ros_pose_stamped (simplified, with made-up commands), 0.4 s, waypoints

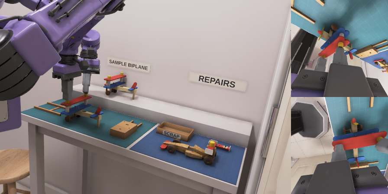R 381 80 112, 1 0 -100, 95 31 1, 0. L 480 112 117, -30 -35 -89, 74 -67 1, 0. Base. Camera -89 -726 409, 71 64 -29, 69 -72 10
right_pose: {position: {x: 0.3808, y: 0.0800, z: 0.1124}, orientation: {x: 0.587, y: 0.809, z: 0.006, w: 0.004}}
right_gripper: {position: 0.0000}
left_pose: {position: {x: 0.4802, y: 0.1117, z: 0.1174}, orientation: {x: 0.888, y: 0.393, z: -0.216, w: 0.100}}
left_gripper: {position: 0.0000}
base: {forward: 0.0000, left: 0.0000, turn_left: 0.000}

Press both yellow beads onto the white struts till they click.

right_pose: {position: {x: 0.3818, y: 0.0793, z: 0.0963}, orientation: {x: 0.590, y: 0.807, z: 0.000, w: 0.001}}
left_pose: {position: {x: 0.4795, y: 0.1111, z: 0.1006}, orientation: {x: 0.888, y: 0.392, z: -0.219, w: 0.097}}
base: {forward: 0.0000, left: 0.0000, turn_left: -0.001}
